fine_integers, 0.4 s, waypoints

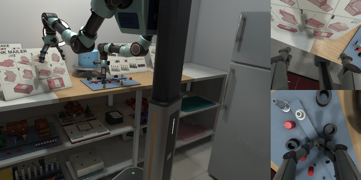R 546 -199 38, 3 -4 -100, 71 -71 5, 9, tips 0 -14 146, 12 13 147, -12 12 147. L 589 197 220, 0 0 -100, 0 -100 0, 126, tips 0 75 145, 12 -74 147, -12 -74 147. Base. Camera -547 890 466, 55 -77 -32, -80 -60 6
54647,-19926,3819,28612,11870,212,922,0,-1400,14590,1151,1271,14673,-1152,1193,14731,58947,19653,21981,31414,13,-17,12610,0,7512,14546,1151,-7407,14654,-1151,-7407,14654,0,0,0

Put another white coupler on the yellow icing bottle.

54676,-21002,6736,28670,11748,186,0,0,-683,14338,1152,460,14481,-1152,856,14522,58950,19660,21976,31423,13,-13,12610,0,7516,14543,1152,-7410,14652,-1151,-7410,14652,-11,16,-2
